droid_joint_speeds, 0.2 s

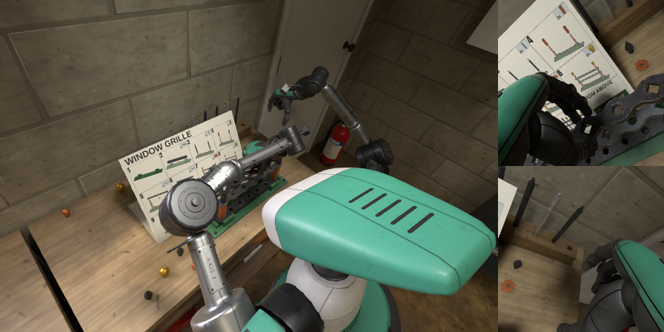R joints 93 74 -44 105 72 -97 38, 526 -384 269, 0 3 -100, 97 -25 0, 51, tips 15 3 124, 15 94 125, 6 44 74, -10 40 66, -21 39 59. L joints 130 -7 -91 88 81 -89 95, 436 -193 194, -2 -1 -100, -100 0 2, 25, tips 16 -26 124, 25 -66 126, 5 -66 125, -9 -41 58, -20 -36 59. Torso joints 158. Base. Camera 98 322 815, 41 -57 -71, -71 -69 15

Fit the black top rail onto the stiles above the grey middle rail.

[-0.22, 0.01, 0.01, -0.13, 0.24, 0.45, -0.60, 0.63, 0.005, 0.046, -0.071, -0.003, -0.031, -0.050, 0.000, 0.000, 0.000, 0.000, 0.000, 0.000, 0.000, 0.000, 0.000, 0.04, 0.00, 0.06, -0.06, 0.04, -0.05, -0.07, 0.71, 0.000, 0.013, 0.002, 0.001, -0.012, 0.001, 0.003, -0.007, 0.001, 0.000, 0.000, 0.000, 0.000, 0.000, 0.000, 0.000, 0.000, 0.000, 0.00]
